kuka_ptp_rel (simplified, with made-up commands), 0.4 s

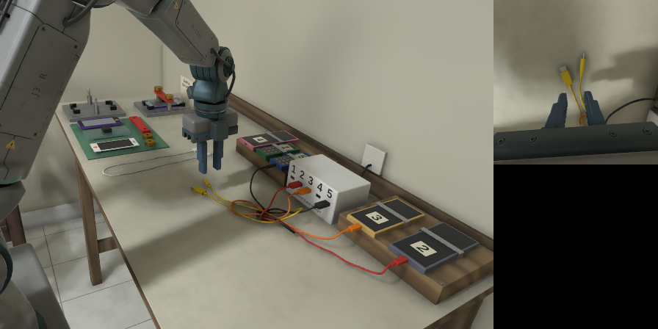R joints 0 24 22 103 -12 54 -60, 528 149 892, 2 -1 -100, 100 -3 2, 26. Torso joints 401. Base. Camera 92 -486 1278, 58 68 -44, 78 -62 8

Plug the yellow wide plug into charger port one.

PTP_REL {A1 0.32, A2 -0.74, A3 2.37, A4 1.91, A5 -0.76, A6 -1.07, A7 -6.93}
GRIP(25.9)
